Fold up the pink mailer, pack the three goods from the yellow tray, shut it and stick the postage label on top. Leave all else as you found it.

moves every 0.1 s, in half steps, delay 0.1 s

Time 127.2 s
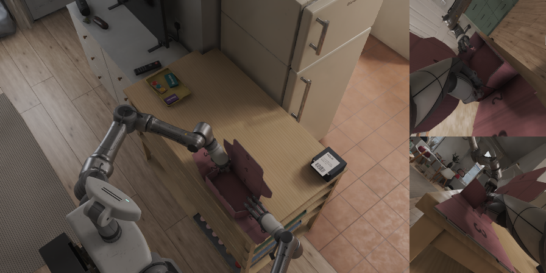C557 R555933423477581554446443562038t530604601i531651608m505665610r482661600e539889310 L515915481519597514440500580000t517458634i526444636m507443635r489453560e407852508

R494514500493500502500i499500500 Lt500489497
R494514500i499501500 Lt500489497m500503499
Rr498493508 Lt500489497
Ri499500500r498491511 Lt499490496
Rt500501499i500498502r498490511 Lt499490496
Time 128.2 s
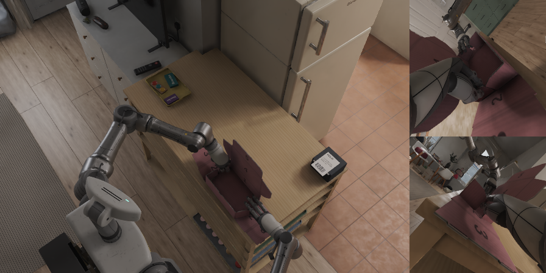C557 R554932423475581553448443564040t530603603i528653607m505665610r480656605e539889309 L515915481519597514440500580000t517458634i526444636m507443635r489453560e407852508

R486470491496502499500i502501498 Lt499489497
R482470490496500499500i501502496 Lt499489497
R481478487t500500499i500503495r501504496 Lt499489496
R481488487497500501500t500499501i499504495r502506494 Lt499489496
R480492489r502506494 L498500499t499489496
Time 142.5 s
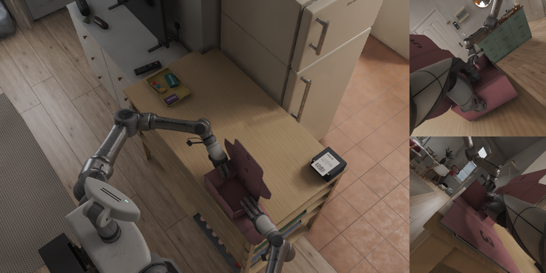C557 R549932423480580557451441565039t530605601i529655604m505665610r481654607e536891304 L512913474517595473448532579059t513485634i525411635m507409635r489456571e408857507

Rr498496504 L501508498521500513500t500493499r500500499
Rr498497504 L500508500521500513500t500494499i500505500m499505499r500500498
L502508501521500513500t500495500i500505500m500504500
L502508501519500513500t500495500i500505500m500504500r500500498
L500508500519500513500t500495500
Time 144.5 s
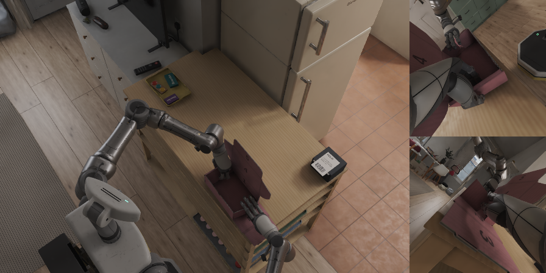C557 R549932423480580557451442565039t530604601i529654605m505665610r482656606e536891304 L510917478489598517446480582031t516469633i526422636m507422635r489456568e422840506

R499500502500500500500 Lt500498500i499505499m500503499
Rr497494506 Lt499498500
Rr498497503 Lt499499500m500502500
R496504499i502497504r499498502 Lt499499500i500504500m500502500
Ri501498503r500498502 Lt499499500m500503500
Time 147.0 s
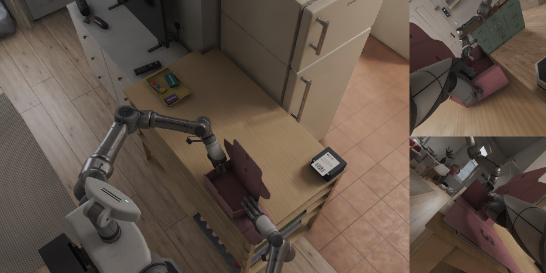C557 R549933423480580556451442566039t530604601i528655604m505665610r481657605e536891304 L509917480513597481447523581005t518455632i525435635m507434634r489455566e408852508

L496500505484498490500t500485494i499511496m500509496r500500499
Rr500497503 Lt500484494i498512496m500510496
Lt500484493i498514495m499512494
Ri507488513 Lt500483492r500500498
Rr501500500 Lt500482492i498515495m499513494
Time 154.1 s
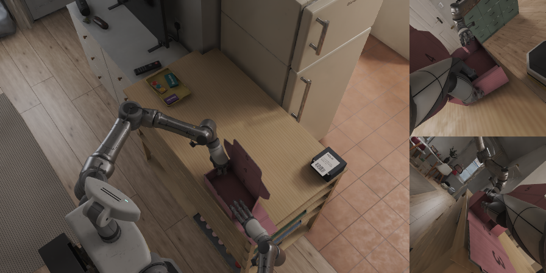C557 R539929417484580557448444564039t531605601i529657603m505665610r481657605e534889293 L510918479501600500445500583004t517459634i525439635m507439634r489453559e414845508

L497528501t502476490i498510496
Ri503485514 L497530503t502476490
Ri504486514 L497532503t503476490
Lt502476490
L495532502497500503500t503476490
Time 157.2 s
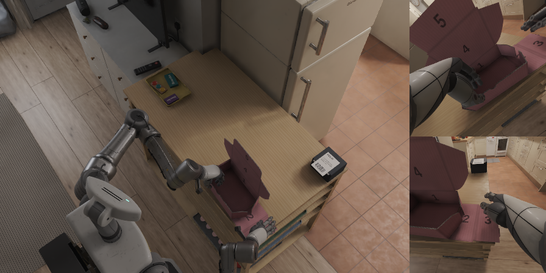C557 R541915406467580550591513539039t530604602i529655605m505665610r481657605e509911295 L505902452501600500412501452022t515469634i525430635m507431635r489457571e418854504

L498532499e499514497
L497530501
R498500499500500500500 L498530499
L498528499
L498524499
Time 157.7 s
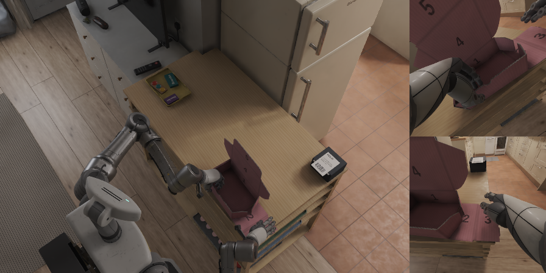C557 R541915406467581549591513538039t530604602i529655605m505665610r481657605e510912296 L504911452500600500413500452022t515469634i525430635m507431635r489457571e419859503

L498514499
hold
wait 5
L496498501
hold
L498498499
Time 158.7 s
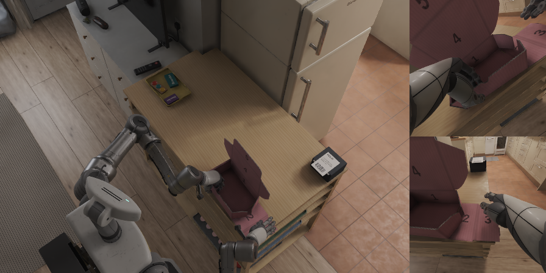C557 R541915406467581549591513538039t530604602i529655605m505665610r481657605e510912296 L504913452500600500413500452022t515469634i525430635m507431635r489457571e418862502

hold
Lt500499500
Lt501496500i500503500m500504500
hold
Lt501496500
Lt501496500i500503500m500504500
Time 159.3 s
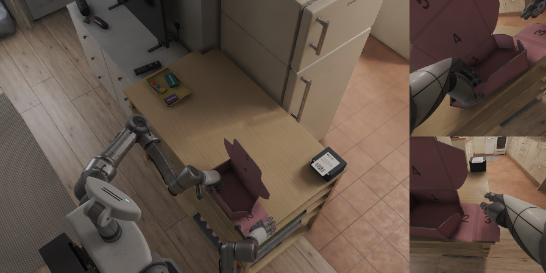C557 R541915406467581549591513539039t530604602i529655605m505665610r481657605e510912296 L504913452500600500413500452016t516465634i525433635m507434635r489457571e418862502

Li500503500m500504500
Lt500497500i500503500
Lt500497500i500504500m500504500
Lt500497500m500504500
Lt501497500i500504500m500504500
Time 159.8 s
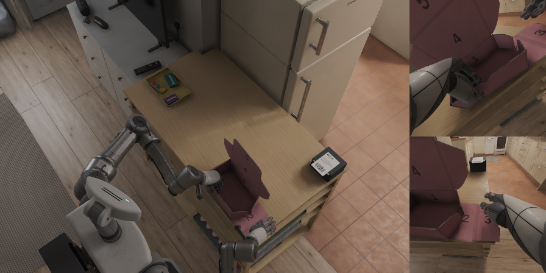C557 R541915406467581549591513538039t530604602i529655605m505665610r481657605e510912296 L504913452500600500412500452006t517461634i525437635m507439635r489457571e418862502

Lt501497500i500504500m500505500
Lt501497500i500504500m500504500
Lt500501500i500504500m500499500
Lt501493498i499503499m499504498
Lt503476490i497510496m499512494r500500498
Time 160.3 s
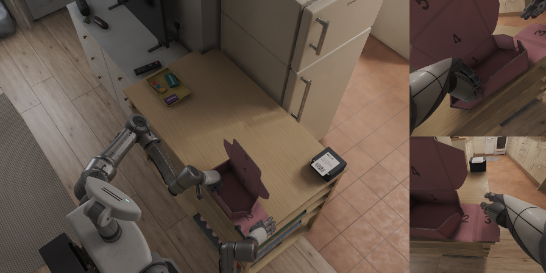C557 R541915406467581549591513539039t530604602i529655605m505665610r481657605e510912296 L504913452500600500412500452001t517459634i526442636m507442635r489457571e418862502

Lt505461479i496517491m498519489r500500497
Lt506458475i496520490m498520488r500500497
Lt506459475m497521487r500500497
Lt506459476r500500497
Lt505460476i497521489r500500497
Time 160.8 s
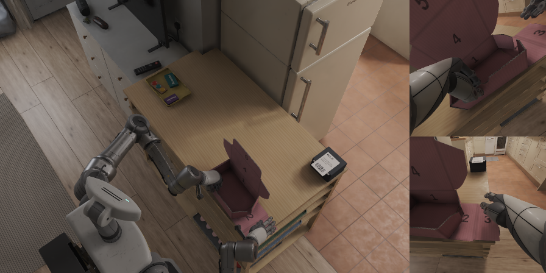C557 R541915406467581549591513539039t530604602i529655605m505665610r481657605e510912296 L504913452500600500412500452000t518456633i523442635m507444635r489457567e418862502

Lt505460476r500499497
L498498499499500502500t505460476m498520488r500499497
L500498500499502504500t505460476r500499497
L502498501496502505500t505460476i496521490r500499497
L503500503496502507500t505459476
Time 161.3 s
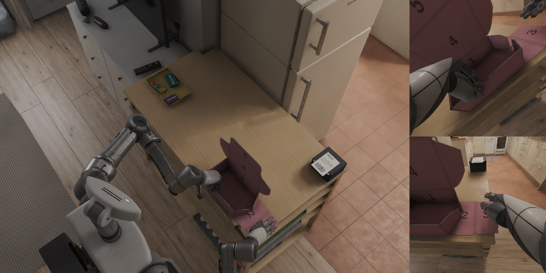C557 R541915406467581549591513539039t530604602i529655605m505665610r481657605e510912296 L504913452499600500412498452000t518456633i524442635m506445635r489455563e418861502

L501502503496502505500t505459476m498519488r500499498
L500504500t505459476i495520490r500498499
L498510499t505459476
L498516499t505459476
L498516499t505459476
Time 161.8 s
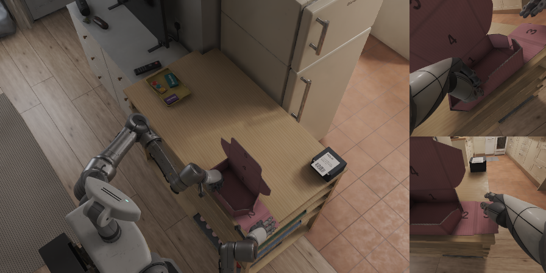C557 R541915406467581549591513539039t530604602i529655605m505665610r481657605e510912296 L505914453496600497412496453000t517456634i524443635m507445634r489453560e418860503

Lt506459476i496520490
Lt506459476
Lt506459476
Lt506459475
Rt500499500i500495505m500491509r500498502 Lt506459475
Rt499496501i502489511m500449527r501470521 Lt506459475
Rt498488502i502475521m501395508r505413518 Lt506458475
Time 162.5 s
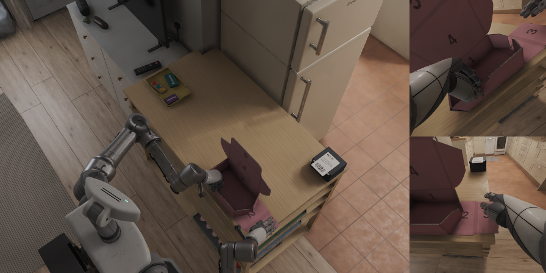C557 R541915406467581549591513539038t530604601i529654606m505664612r481656606e510912296 L505914453496600498412496453000t517457634i526443635m507446634r489453560e418860503

Rt497485501i502471521m501390456r508388475 Lt506458476
Rt498487501i501477514m501430434r507417437 Lt506458476
Rt499494497i500486507m500480449 Lt506458476
Rt499494502 Lt506458476
Rt500497501r500501493 Lt506458475
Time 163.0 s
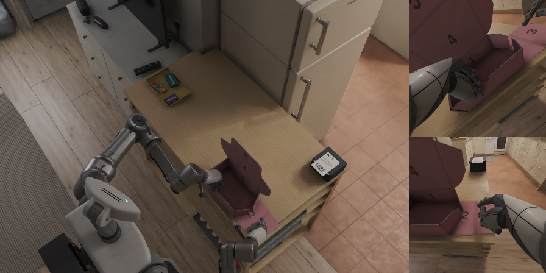C557 R541915406467581549591513538000t528589601i531621630m506543575r489539571e510912296 L505914453496600498412496453000t517457634i526443635m507446634r489453560e418860503

R501502504500498500500 Lt506458475
R508514526504490501500t500498500m501500498 L495518496t506458475
R515528549508480503500 L495520496t506458476
R518532559513472505500 L495520496t506459476
R510530556513474505500 Lt506458475
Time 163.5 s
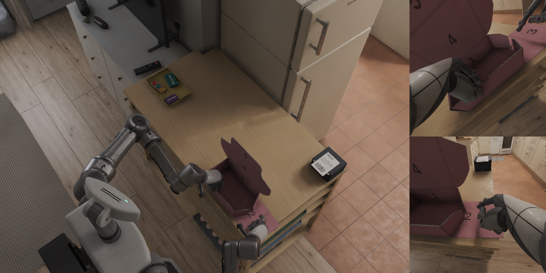C557 R543918412463579549588513546000t527587601i531619631m506543571r489540564e512911298 L505914453497600498412496453000t517457633i526443635m507446634r489453560e418861502

R476514545502496501500 Lt506458475
R443498538491520497500 Lt506458475
R433488541489522494500 Lt506458475
R443490550495512496500 Lt506458475
R462492561498504499500 Lt506458475
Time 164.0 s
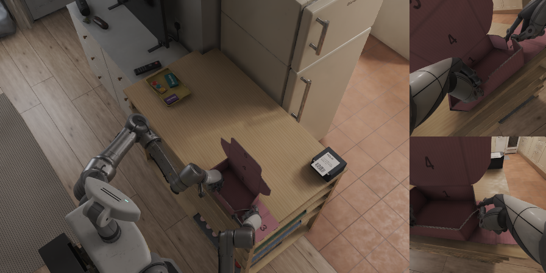C557 R535921424462579548588514546000t528587601i531619631m506543571r489540564e509916310 L505914453497600498412496453000t517457633i526443635m507446634r489453560e418861502

R479494567 Lt506458475
R497496564500500500500 Lt506458475
R510498552e516490548 Lt506458475
R511498531i501500499 Lt506458475
R507498511i501501499 Lt506458475
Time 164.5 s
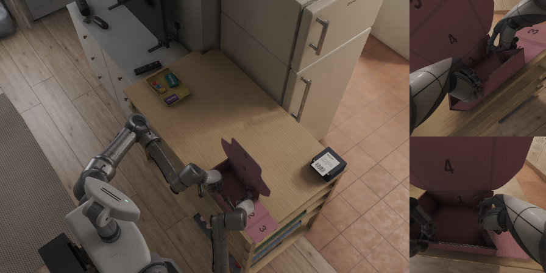C557 R531920441464580548589514544000t528587601i531618632m506543571r489540564e509916327 L505914453497600498412496453000t517457633i526443635m507446634r489453560e418861502

R503496486 Lt506458475
R505492461i501502499 Lt506458475
R515490431 Lt506458475
R526488405498498499500i500501500 Lt506458475
R531480396494492498500 Lt506458475
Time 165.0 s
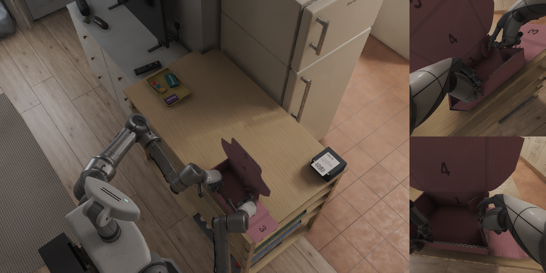C557 R533919434464580548589513544000t528587600i531618631m506543571r489540564e510916321 L505914453497600497412496453000t517457633i526443635m507446634r489453560e418861502

R531474396488484498500e550454409 Lt506458475
R518468403480474495500e562440418 Lt506458475
R497466410479470495500 Lt506458475
R454478425486480497500 Lt506458475
R422492444494492498500 Lt506458475
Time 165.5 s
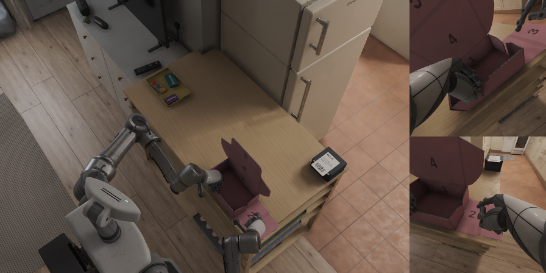C557 R537912407460586532581516556000t528586601i531619631m506543571r489540564e520905298 L505914453497600498412496453000t517457633i526443635m507446634r489453560e418861503

R437502485 Lt506458475
R471508528 Lt506458475
R495510559 Lt506458475
R501506570 Lt506458475
R493500571 Lt506458475
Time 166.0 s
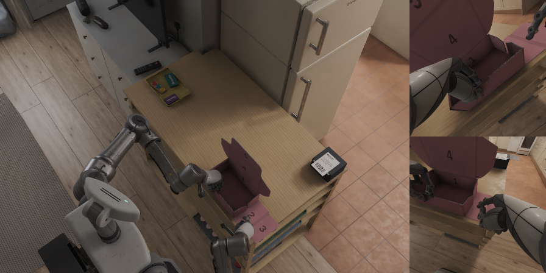C557 R526912406460587529579517559000t528586601i531619631m506543571r489540564e518907299 L505914452497600498412496453000t517457633i526443635m507446634r489453560e418861502

R477496568 Lt506458475
R458494555 Lt506458475
R445496538 Lt506458475
R443496519 Lt506458475
R449498506 Lt506458475
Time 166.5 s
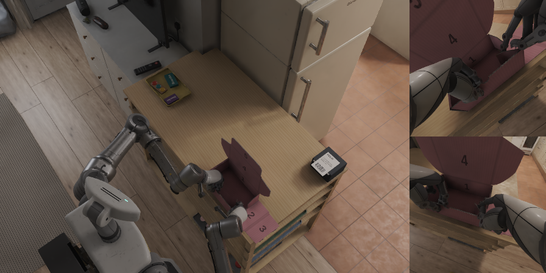C557 R518912422460587528579517559000t528586601i531619631m506543571r489540564e518911317 L505914453497600498412496453000t517457633i526443635m507446634r489453560e418861502

R466500499m500501498 Lt506458475
R487500495i500499501 Lt506458475
R511502485 Lt506458475
R533502471i500498501 Lt506458475
R555502449i500499500 Lt506458475
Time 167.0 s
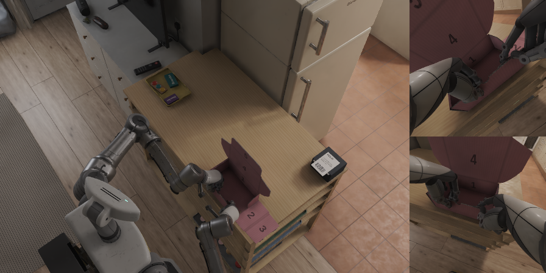C557 R512912422460587529579517559000t527586601i531620631m506543570r489540564e515912318 L505914453497600497412496453000t517457633i527443635m507446634r489453560e418861502

R567502428501498498500 Lt506458475
R554508409510492482500 Lt506458475
R531516403522484467500 Lt506458475
R502520420523482463500 Lt506458475
R483520444520484467500 Lt506458475
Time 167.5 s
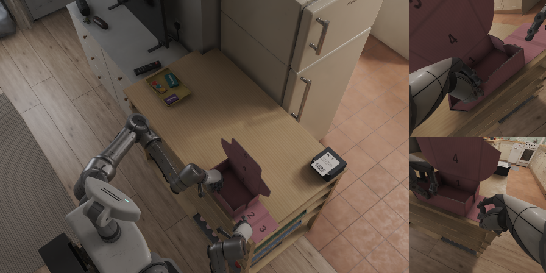C557 R526914402469589533576503565000t527586601i531619631m506544570r489540564e512908289 L505914453497600498412496453000t517457633i526443635m507446634r489453560e418861502

R480516466515490475500 Lt506458475
R486510480510494484500 Lt506458475
R492506491504496493500 Lt506458475
R497504497 Lt506458475
R499502497500500500500 Lt506458475
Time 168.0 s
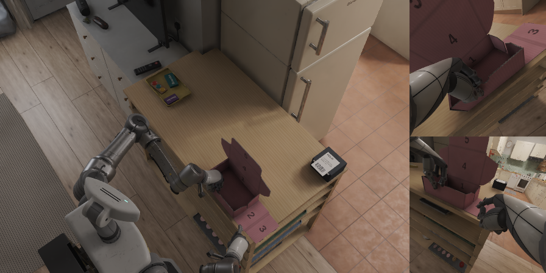C557 R523917393484590542568480570000t527586601i531619631m506543570r489540564e498907272 L505914453497600498412496453000t517457633i526443635m507446634r489453560e418861502

R500500500 Lt506458475
Lt506458475
Lt506458475
Lt506458475
Lt506458475
Lt506458475
R500500500 Lt506458475
Lt506458475
Lt506458475
Lt506458475
Lt506458475
R499504497504498493500 Lt506458475
